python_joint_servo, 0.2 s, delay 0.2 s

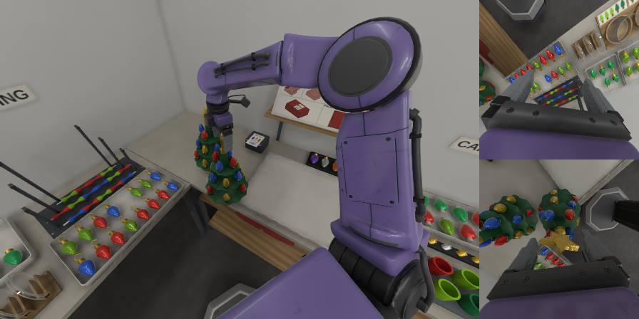R joints 149 9 18 84 5 -82 -49, 551 -195 342, 0 -2 -100, -100 -2 0, 84. L joints 168 44 16 89 -10 -110 34, 475 401 424, 0 0 -100, 21 98 -1, 94. Torso joints 754. Base. Head -28 46. Camera 121 -38 711, 61 -33 -72, -47 -88 0
right.servo_j([2.609, 0.155, 0.314, 1.470, 0.084, -1.439, -0.855])
right.gripper.move(0.084)
left.servo_j([2.930, 0.769, 0.279, 1.548, -0.169, -1.915, 0.591])
left.gripper.move(0.094)
torso.move(0.754)
base.move(0.000, 0.000, 0.000)
head.move(-0.487, 0.803)

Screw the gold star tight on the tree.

right.servo_j([2.526, 0.362, 0.548, 1.488, -0.178, -1.519, -1.671])
right.gripper.move(0.049)
head.move(-0.487, 0.800)
